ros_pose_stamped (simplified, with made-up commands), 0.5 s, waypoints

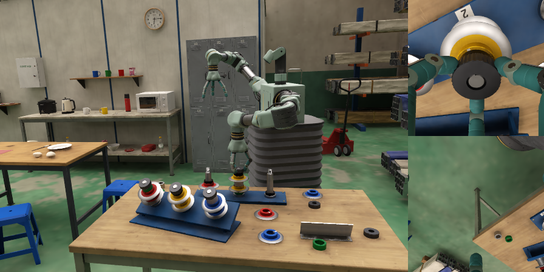R 373 -257 463, 0 0 -100, 0 100 0, 142, tips 0 -82 147, 71 41 147, -71 41 147. L 333 322 153, 0 0 -100, -98 17 0, 44, tips 0 30 146, 26 -14 145, -27 -14 146. Base. Camera 595 1781 647, -7 -97 -21, -100 8 -5
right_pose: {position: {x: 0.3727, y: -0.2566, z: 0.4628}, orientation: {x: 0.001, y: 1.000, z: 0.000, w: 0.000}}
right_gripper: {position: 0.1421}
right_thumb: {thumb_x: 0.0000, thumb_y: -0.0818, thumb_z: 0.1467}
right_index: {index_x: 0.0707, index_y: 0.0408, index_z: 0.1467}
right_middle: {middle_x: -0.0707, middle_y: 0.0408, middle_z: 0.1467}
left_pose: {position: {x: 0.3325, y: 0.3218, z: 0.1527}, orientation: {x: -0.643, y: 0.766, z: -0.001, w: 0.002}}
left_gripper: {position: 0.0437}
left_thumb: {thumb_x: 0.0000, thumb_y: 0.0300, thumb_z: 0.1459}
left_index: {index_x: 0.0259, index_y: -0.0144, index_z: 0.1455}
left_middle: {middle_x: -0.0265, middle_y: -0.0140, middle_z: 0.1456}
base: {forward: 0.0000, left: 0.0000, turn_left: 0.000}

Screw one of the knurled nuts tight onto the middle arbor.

right_pose: {position: {x: 0.3728, y: -0.2559, z: 0.4628}, orientation: {x: 0.001, y: 1.000, z: 0.000, w: 0.001}}
left_pose: {position: {x: 0.3324, y: 0.3215, z: 0.1520}, orientation: {x: -0.820, y: 0.573, z: 0.000, w: 0.001}}
left_gripper: {position: 0.0499}
left_thumb: {thumb_x: 0.0000, thumb_y: 0.0337, thumb_z: 0.1462}
left_index: {index_x: 0.0289, index_y: -0.0164, index_z: 0.1457}
left_middle: {middle_x: -0.0300, middle_y: -0.0163, middle_z: 0.1460}
base: {forward: 0.0002, left: -0.0001, turn_left: 0.000}
